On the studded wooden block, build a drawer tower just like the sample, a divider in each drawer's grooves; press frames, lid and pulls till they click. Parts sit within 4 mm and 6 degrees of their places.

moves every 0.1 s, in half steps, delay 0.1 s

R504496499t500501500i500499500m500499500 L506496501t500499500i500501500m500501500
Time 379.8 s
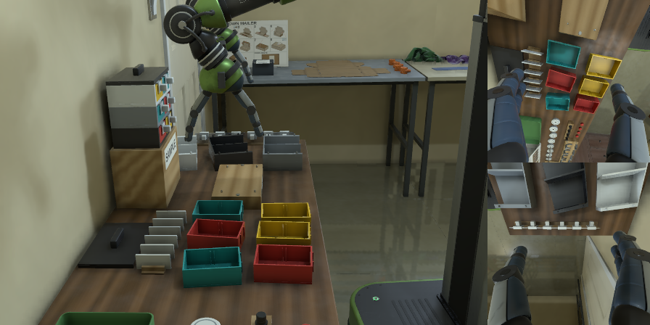C520 R485580651500600500400500496126t500425646i512574647m488574647e549495645 L487580514500600500600500504126t500575645i512426647m488426647e548488522

R501500506495492505500t500509500i500491500m500491500 L504496489503508508500t500491500i500509500m500509500
R496504515490480514500t500512500i500488500m500488500 L500496474509520517500t500488500i500512500m500512500
R493508523483466521500t500511500i500489500m500489500 L501498455514532526500t500489500i500511500m500511500
R493506531480456527500t500510499i500490499m500490499 L508488444517542534500t500489500i500511500m500511500
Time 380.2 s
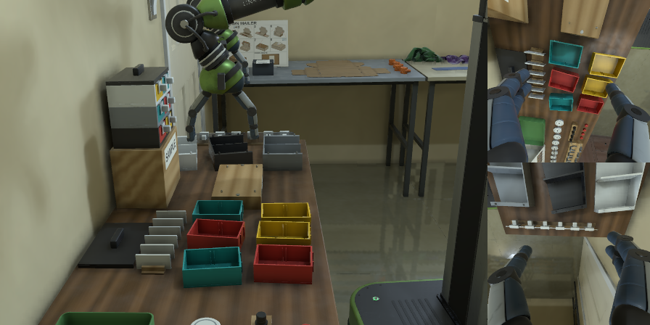C520 R484581652497600497401496490111t500435646i512563647m488563647e550496645 L486581512495600503600505498112t500565646i512436647m488436647e551491521

R494502537480446529500t500511500i500489500m500489500 L520478436516552540500t500489500i500511500m500511500
R498498541483440531500t500511500i500489500m500489500 L541464435510558541500t500489500i500511500m500511500
R501494544486438528500t500512500i500488500m500488500 L561452436504562540500t500489500i500511500m500511500
R507490547490436528500t500511500i500489500m500489500 L582440439498564537500t500489500i500511500m500511500
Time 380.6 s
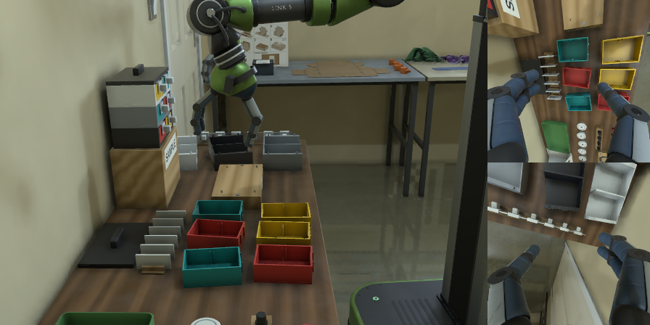C520 R482582657484597483409479464086t500448646i512551647m488551647e558503648 L489577503477596515593526472086t500552646i512449647m488449647e567507518

R510488553494434525500t500511500i500489500m500489500 L596432443493566533500t500489500i500511500m500511500
R515486556497432523500t500512500i500488500m500488500 L609428447486568528500t500489500i500511500m500511500
R517484560503430520500t500512500i500488500m500488500 L616424452480566525500t500489500i500512500m500512500
R520482564506430515500t500512500i500488500m500488500 L618424453475566520500t500488500i500512500m500512500
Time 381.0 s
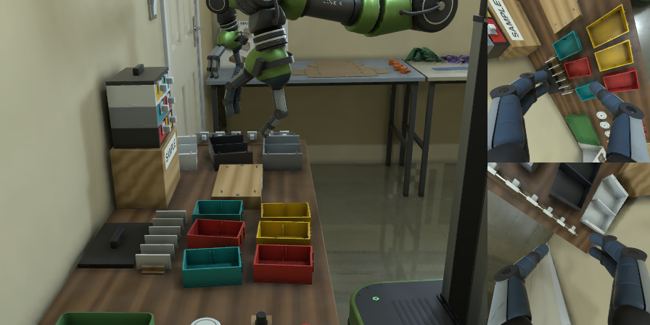C520 R483580665479594472432466436058t500462646i512537647m488537647e566509651 L503567494467592522571540441060t500539646i512462647m488462647e589519518

R521482568512430512500t500512500i500488500m500488500 L621422455470564515500t500488500i500512500m500512500
R523482571516430510500t500506500i500495500m500495500 L621424455465562509500t500487500i500513500m500513500
R522482576517430507500t500510497i500492498m500492498 L621424455460560504500t500495499i500504499m500504499
R523482581521432505500t500504500i500496500m500496500 L616426454457558499500t500484495i500512497m500512497
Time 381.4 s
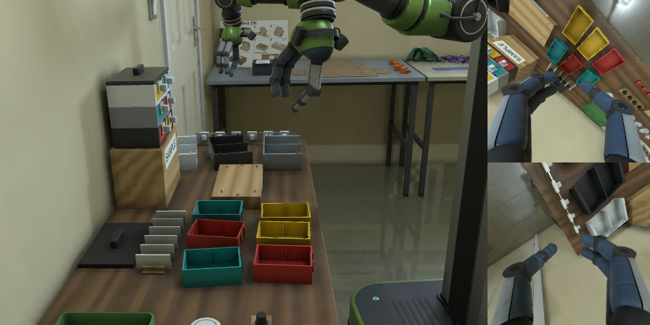C520 R486577676484594470464466413035t500474646i512526647m488526647e571512653 L522555486466592519542533415031t500524646i512476647m488476647e607525522

R522480588524432500500t500507498i500494499m500494499 L610430451455556495500t500496499i500503499m500503499
R520480592528434498500t500517494i500486496m500486496 L594438451456550491500t500487495i500511497m500511497
R517478595530436495500t500502500i500498500m500498500 L578448456460542490500t500504502i500499501m500499501
R514478593531442493500t500510497i500492498m500492498 L552464470472528492500t500495499i500504499m500504499
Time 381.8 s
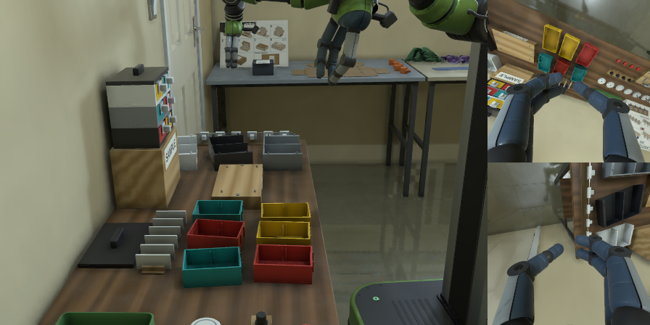C520 R490574690494597478499478402011t500487642i512515644m488515644e574514656 L539544479472596506515510402012t500514642i512484645m488484645e620527527

R511480581529450491500t500491503i500506502m500506502 Lt500507503i500496502m500496502
R507486558521466495500t500492503
R505492532t500491503
L502500498498500500500
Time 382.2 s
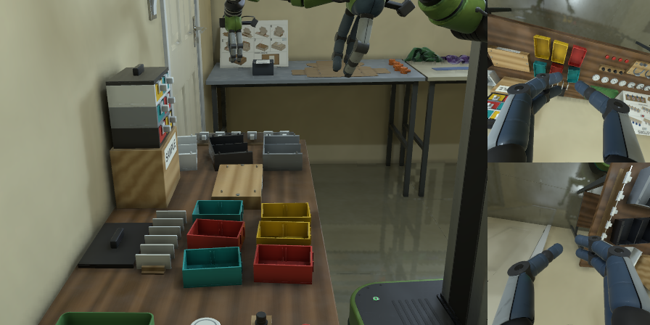C520 R491572702502600491523491403021t500481645i512519646m488519646e575513658 L543541476475597500506501400020t500519645i512482646m488482646e624527529

hold
hold
hold
hold
hold
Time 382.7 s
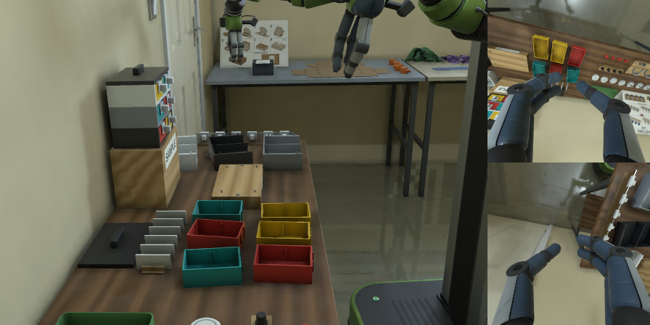C520 R491572703502600493525492403024t500479645i512520646m488520646e575514658 L543541475475597499506500400022t500520645i512481646m488481646e624527529

R502496498 L504498499
R504496497
hold
hold
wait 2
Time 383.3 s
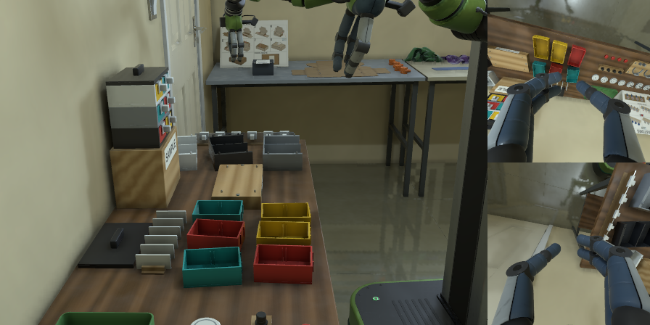C520 R492571703502600493525492403024t500479645i512520646m488520646e575514658 L543540475475597499506500400022t500520645i512481646m488481646e624527529

B500502500
B501509499
B503518497
B505527496
B507536495
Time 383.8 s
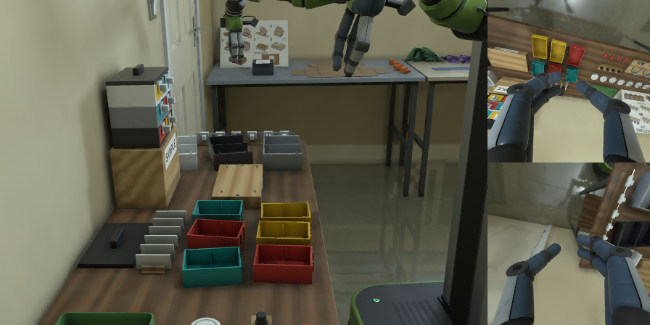C520 R492572701502600492525492403024t500479645i512520646m488520646e575514654 L543540473475597498506500400022t500520645i512481646m488481646e623527525

B508545494
B510551492
B511556492
B511561491
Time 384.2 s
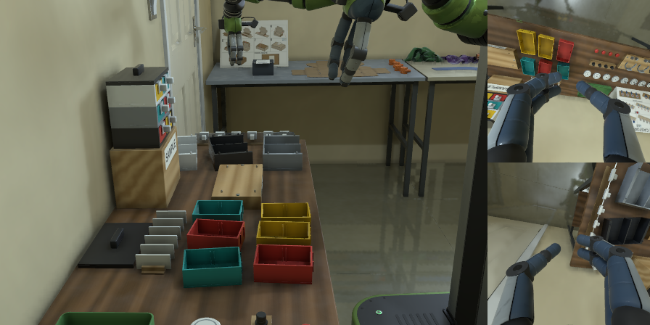C520 R491572684501600493523492403024t500479645i512520646m488520646e574514637 L538541455475597499504500400022t500520645i512481646m488481646e619527507

B511564491
B512566491
B512566491
B512565490
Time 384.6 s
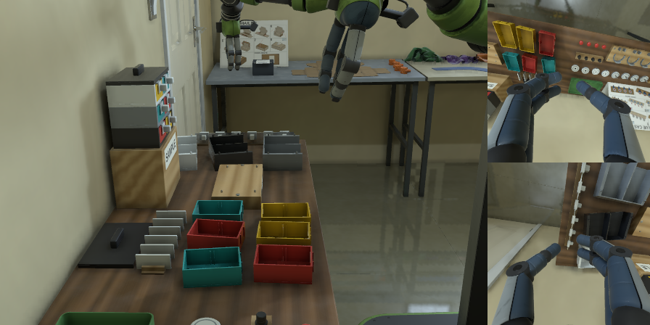C520 R490572661501600492520492402024t500479645i512520646m488520646e571514611 L530540431475597500501500400022t500520645i512481646m488481646e613527480

B511562491
B511559492
B510553492
B508547493
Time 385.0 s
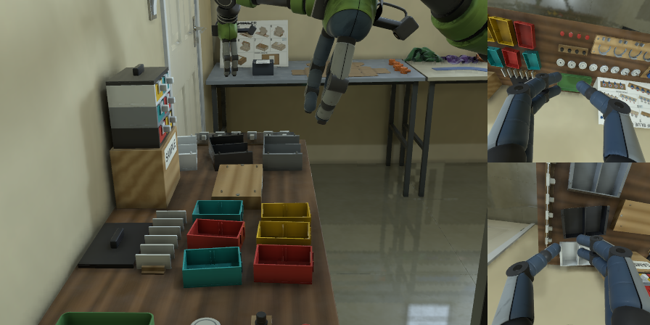C520 R488571637501600493518493402024t500479645i512520646m488520646e568514586 L522541406475597501498501400022t500520645i512481646m488481646e606527454

B507539494
B506531496
B504522497
B502513498
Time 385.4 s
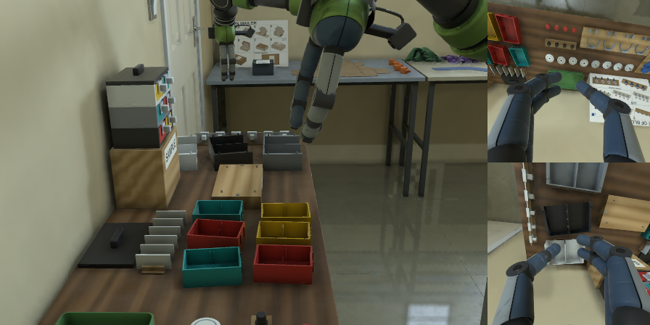C520 R486571622501600493516493402024t500479645i512520646m488520646e565514570 L516541390475597502496501400022t500520645i512481646m488481646e602527437

hold
hold
hold
hold
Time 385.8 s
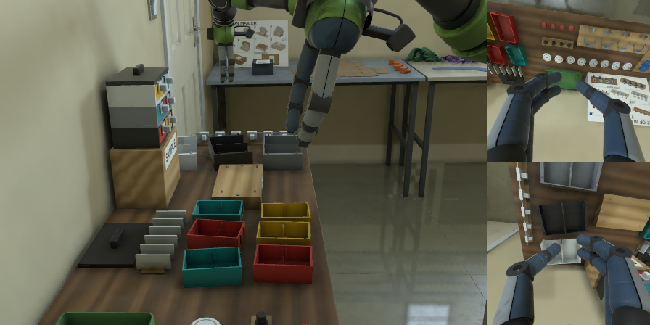C520 R486571620501600493515493401024t500479645i512520646m488520646e565514567 L515541388475597501496501400022t500520645i512481646m488481646e601527434

hold
hold
hold
hold
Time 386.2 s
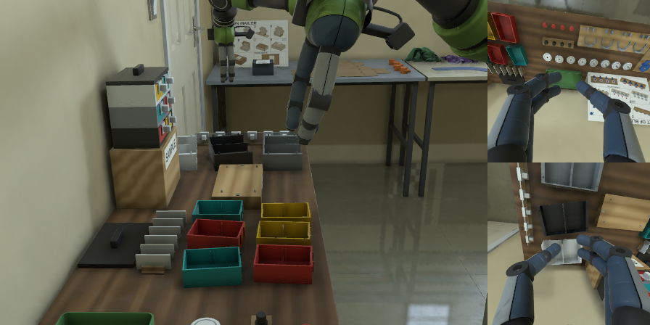C520 R486572620501600492515492401024t500479645i512520646m488520646e565514567 L515540388475597501496500400022t500520645i512481646m488481646e601527434

hold
hold
R502500500 L502500500
R502508500e498508500 L502508500e498510498
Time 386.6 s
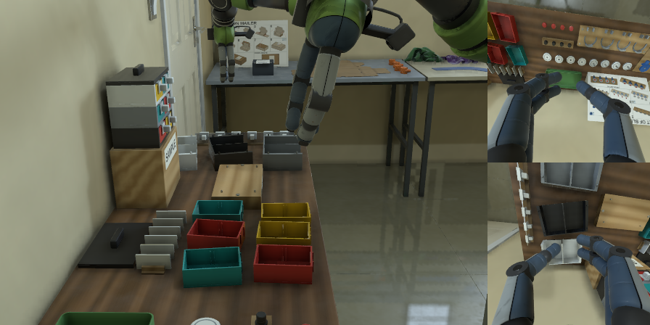C520 R486572620501600492515492401024t500479645i512520646m488520646e565514567 L515540388475597501496500400022t500520645i512481646m488481646e601527434

R502520498e498522500 L502522498e498522498
R502536498e498538500 L502538498e498540498
R502550500e498548500 L502552500e500550500
R502564500e498554500 L502566500e504556501
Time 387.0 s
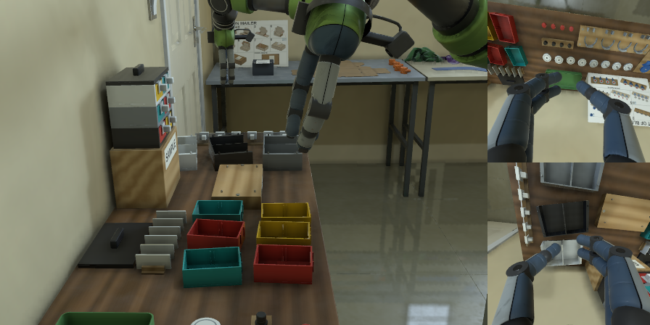C520 R486574620501600492515492401024t500479645i512520646m488520646e565516567 L515543388475597501496500400022t500520645i512481646m488481646e601530434

R502568500e498556500 L502568500e504556501
R502560500e498556500 L502562500e500556500
R502556500e498556500 L502556500e498556500
R502554500e498556500 L502554500e498556498
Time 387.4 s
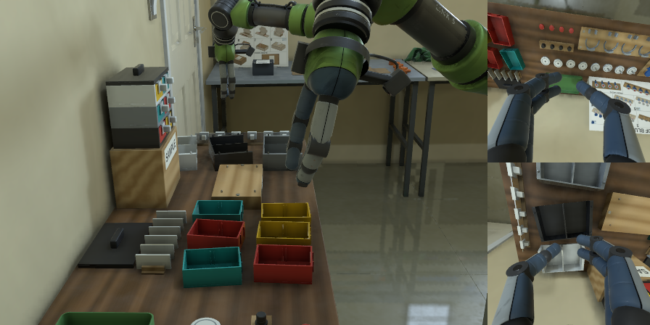C520 R486585620501600492515492401024t500479645i512520646m488520646e565525567 L515554388475597501496500400022t500520645i512481646m488481646e601538434

R502554500e498556500 L502556498e498556498
R502554500e498556500 L502556498e498556500
R502554500e498556500 L502556500e498556500
R502554498e498556500 L502554500e498556498
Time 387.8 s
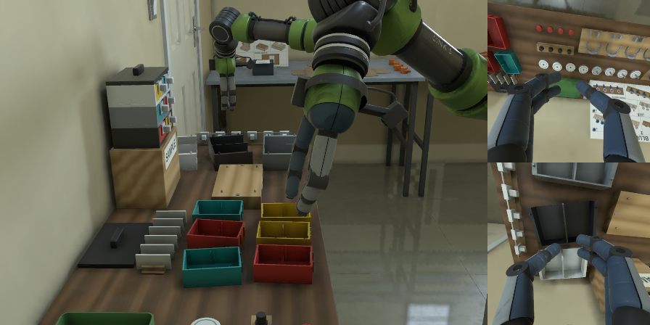C520 R486594620501600492515492401024t500479645i512520646m488520646e565534567 L515563388475597501496500400022t500520645i512481646m488481646e601547434

R502554498e498556500 L502556500e498556500
R502554498e498556500 L504554499e498556498
R502554500e498556500 L504556499e498556498
R502552500e498556500 L502554500e498558498
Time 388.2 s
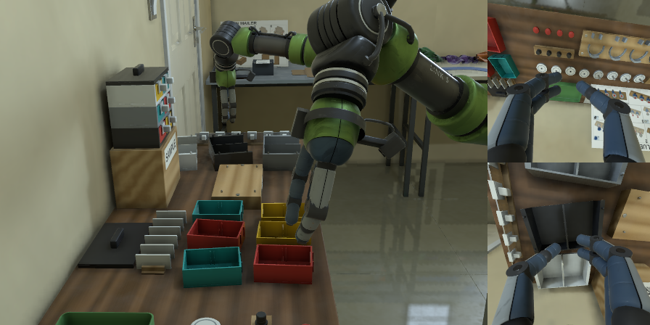C520 R486603620501600492515492401024t500479645i512520646m488520646e565543567 L515572388475597501496500400022t500520645i512481646m488481646e601556434

R502546500e498556500 L502548500e493558497
R502534500e498548500 L502534498e491548497
hold
hold
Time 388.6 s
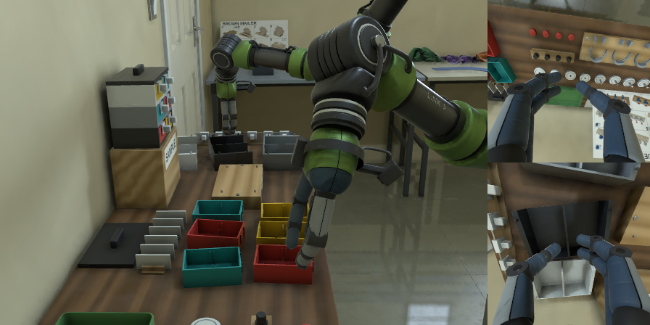C520 R486610620501600492515492401024t500479645i512520646m488520646e565552567 L515579388475597501496500400022t500520645i512481646m488481646e601565434

L502502500
hold
hold
hold
R500524500
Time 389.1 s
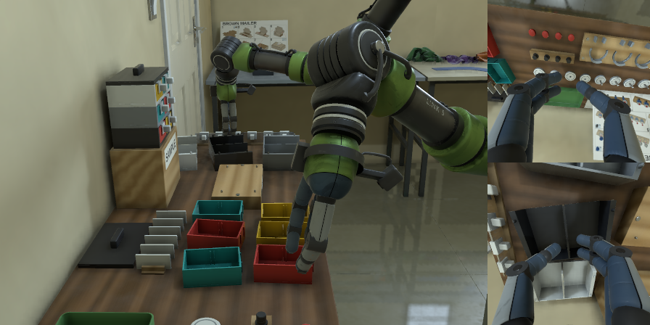C520 R486611620501600492515492401024t500479645i512520646m488520646e565554567 L515580388475597501496500400022t500520645i512481646m488481646e600567434

R498548500
R500556498
R500548498
R502538498500500500500
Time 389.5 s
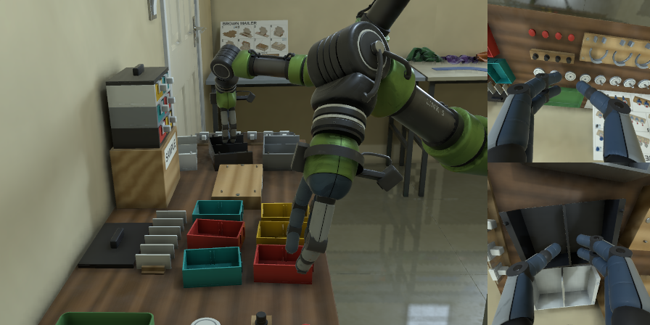C520 R486618620501600492515492402024t500479645i512520646m488520646e564553567 L515580388475597501496500400022t500520645i512481646m488481646e600567434

R502530500
R502520500
hold
R502504500
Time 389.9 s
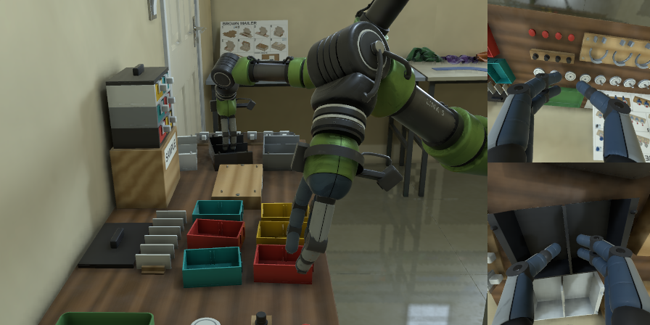C520 R486623620501600492515492402024t500479645i512520646m488520646e564553567 L515580388475597501496500400022t500520645i512481646m488481646e600567434

hold
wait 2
Rt500504500i500497500m500497500
R500500500i500496500m500496500
Rt500505500
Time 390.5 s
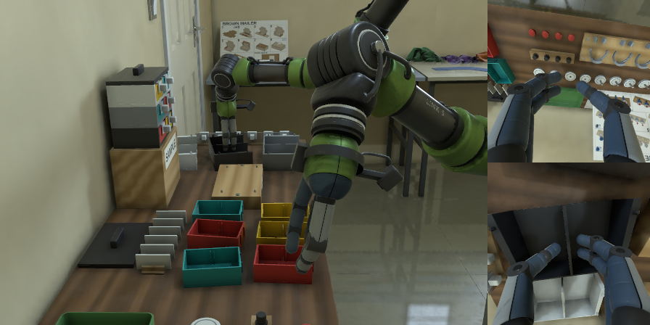C520 R486623620501600492515492402023t500480645i512520646m488520646e564553567 L515580388475597501496500400022t500520645i512481646m488481646e600567434

Rt500504500i500496500m500496500
Rt500504500i500496500m500496500
Rt500504500i500496500m500496500
Rt500505500i500496500m500496500
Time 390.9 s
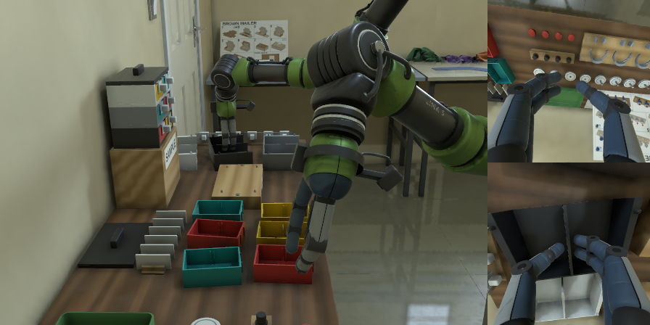C520 R485623620501600492515492402013t500485645i512515646m488515646e563552567 L515580388475597501496500400022t500520645i512481646m488481646e600567434

Rt500505500i500496500m500496500
Rt500505500i500496500m500496500
R502494500t500505500i500496500m500496500
R503468495t500499500i500496500m500496500
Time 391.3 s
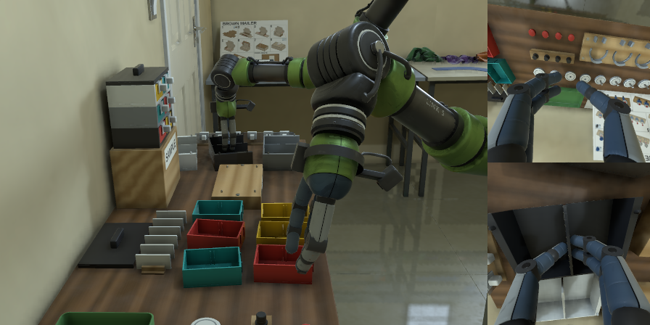C520 R485623620501600492515492402003t500491645i512511646m488511646e563552567 L515580388475597501496500400022t500520645i512481646m488481646e600567434

R504438489500504500500t500506497i500496498m500496498
R505408465498506500500t500518490i500487494m500487494
R506396436498510500500t500529482i500480489m500480489
R507408402498512498500t500530479i500477487m500477487
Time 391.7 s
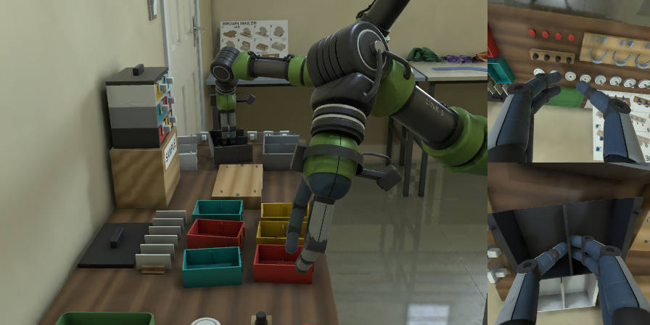C520 R486616618501600492514492401000t500492645i512508646m488508646e565554566 L515580388475597501496500400022t500520645i512481646m488481646e600567434

R509428377498512498500t500529481
R510454359498512498500t500528482
R511474351498514498500
R511486347498514498500
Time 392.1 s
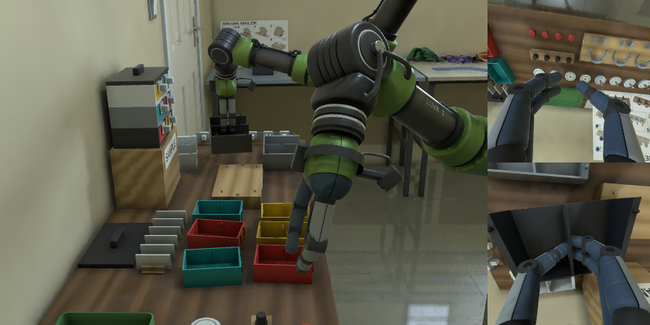C520 R486604601500600491508491401000t500494644i512508646m488508646e568557559 L515580388475597501496500400022t500520645i512481646m488481646e600567434

R510494345498514498500
R511496347498512500500
R512502352498512500500
R511514375498512500500
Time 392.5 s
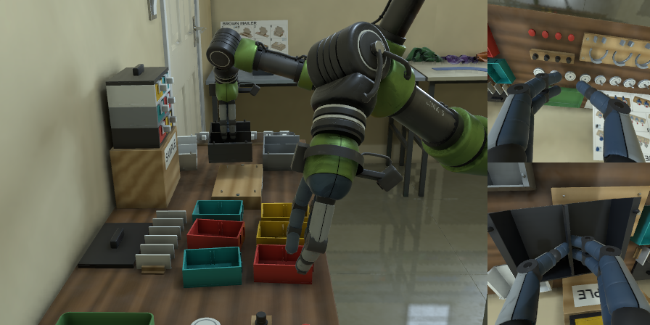C520 R488602577500600491500491400000t500494644i512508646m488508646e572560550 L515580388475597501496500400022t500520645i512481646m488481646e600567434

R509526401498510498500
R507524438
hold
R502504488498502500500
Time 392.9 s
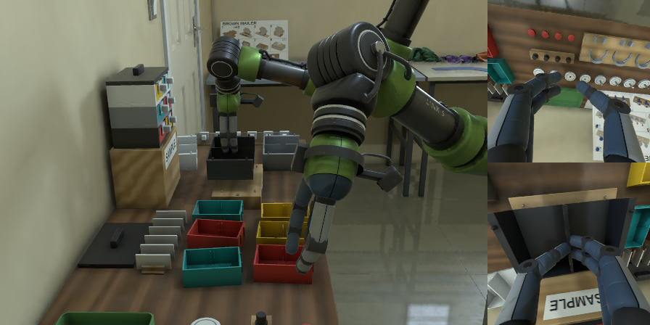C520 R489605560500600490495490401000t500494644i512508646m488509646e574561545 L515580388475597501496500400022t500520645i512481646m488481646e600567434

hold
hold
hold
R510506502498500500500t500527483i500476486m500476486
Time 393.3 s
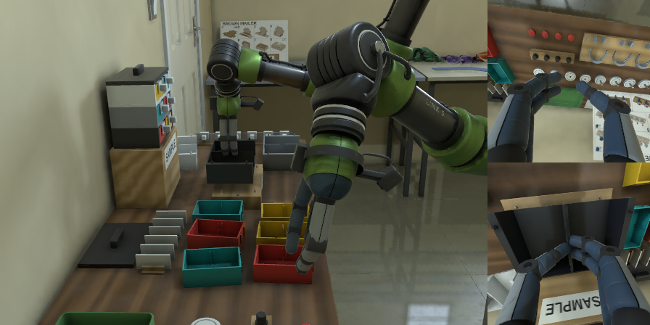C520 R489606558500599490494490401000t500494644i512508646m488509646e574561545 L515580388475597501496500400022t500520645i512481646m488481646e600567434

R519512505
R528518508496498501500
R528520508
R521518507
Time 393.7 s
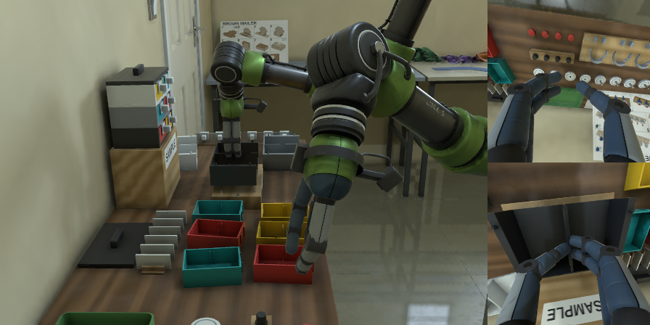C520 R492608559500599488494488401000t500494644i512508646m488508646e576561545 L515580388475597501496500400022t500520645i512481646m488481646e600567434

R513516504498500498500
R506514501
R504514499
R502512500
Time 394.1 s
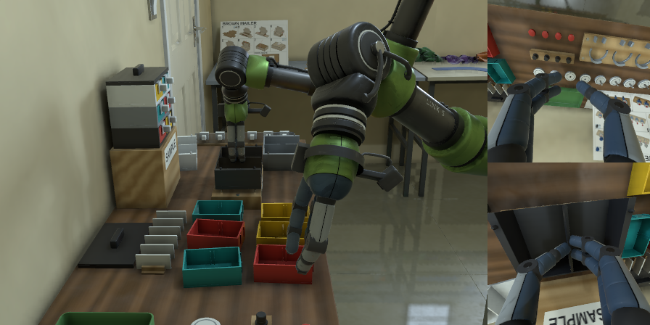C520 R494611560500599487494487401000t500494644i512508646m488508646e578562545 L515580388475597501496500400022t500520645i512481646m488481646e600567434

R502512502
R502512502
R502514500
R502508500
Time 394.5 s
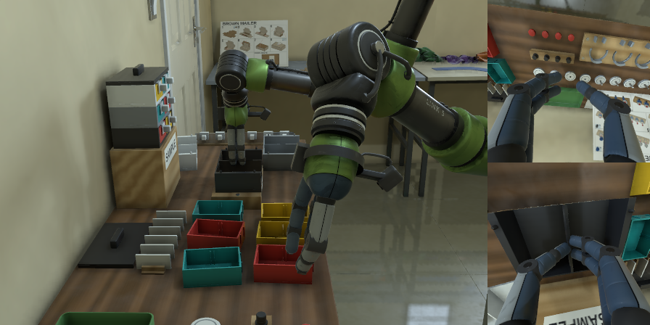C520 R494613560500599487494487401000t500494644i512508646m488508646e578562546 L515580388475597501496500400022t500520645i512481646m488481646e600567434

Rt500526484
hold
hold
Rt500514493i500487494m500487494 L504510526500516498500
R502504500t500501500i500499500m500499500 L508522553499532496500
